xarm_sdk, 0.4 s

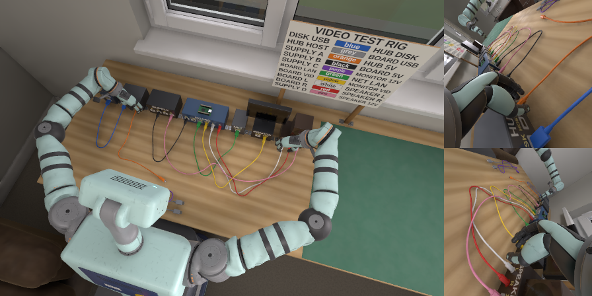R 597 -384 863, 6 0 -100, -1 100 0, 20, tips 13 23 104, 20 56 105, 6 56 106. L 639 299 798, 1 0 -100, 8 100 0, 21, tips 13 -23 105, 20 -56 105, 5 -56 105. Base. Camera 175 -255 1792, 36 11 -93, 27 -96 -1
right.set_servo_cartesian([597.2, -383.9, 863.0, -180.0, 3.6, -179.4])
right.set_gripper_position(210)
right.move_thumb(12.7, 23.4, 104.4)
right.move_index(19.9, 56.1, 105.4)
right.move_middle(5.6, 55.7, 105.6)
left.set_servo_cartesian([638.8, 299.3, 797.7, 179.8, 0.5, 175.6])
left.set_gripper_position(217)
left.move_thumb(12.9, -23.0, 104.6)
left.move_index(19.9, -56.3, 105.3)
left.move_middle(5.0, -56.1, 105.2)
base.move(0.0, 0.0, 0.0)

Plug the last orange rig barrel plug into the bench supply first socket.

right.set_servo_cartesian([597.2, -383.9, 863.2, -180.0, 3.6, -179.4])
right.set_gripper_position(211)
right.move_thumb(12.6, 22.7, 104.3)
right.move_index(19.8, 56.3, 105.3)
right.move_middle(5.6, 56.4, 105.4)
left.set_servo_cartesian([615.0, 287.8, 839.4, 179.7, 2.7, 178.9])
left.set_gripper_position(222)
left.move_thumb(12.6, -22.7, 104.6)
left.move_index(19.8, -56.4, 105.1)
left.move_middle(4.5, -56.8, 105.4)
